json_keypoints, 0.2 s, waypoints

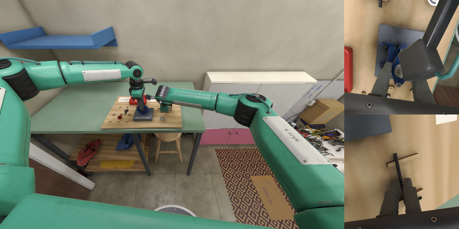R 710 119 30, 49 6 -87, 86 10 50, 10. L 643 248 101, 0 0 -100, -99 -12 0, 31. Camera 138 11 536, 71 8 -70, 11 -99 0
{"right": {"points": [650.7, 111.8, 134.2, 697.0, 117.7, 22.6, 722.8, 120.7, 37.6]}, "left": {"points": [643.5, 248.4, 221.2, 617.7, 245.5, 101.2, 668.8, 251.5, 101.1]}}

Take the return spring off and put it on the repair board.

{"right": {"points": [651.0, 111.6, 132.8, 697.8, 117.6, 21.4, 723.5, 120.6, 36.5]}, "left": {"points": [643.5, 248.9, 221.3, 617.8, 246.0, 101.3, 668.8, 251.9, 101.2]}}
